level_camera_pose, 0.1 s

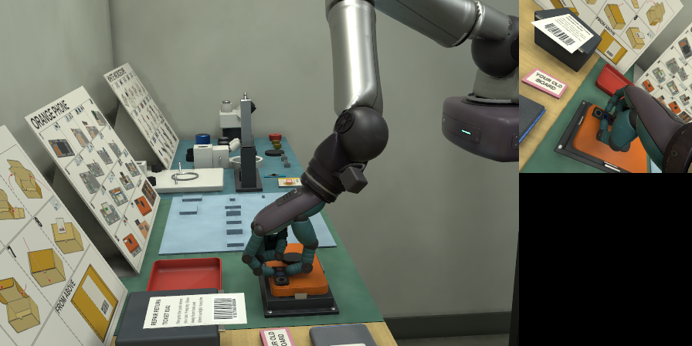R 21 370 810, -2 100 0, -100 -2 -4, 7, tips 17 30 106, 18 62 108, 7 43 70, -10 41 62, -22 40 56. Base. Camera 406, -1 25 97, 100 2 0
R505592452498600500400498496007t500500500i500500500m500500500r500500500l500500500 B500500500

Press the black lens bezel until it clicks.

R505593452498600500400498495005t500501499i500498499l500499500
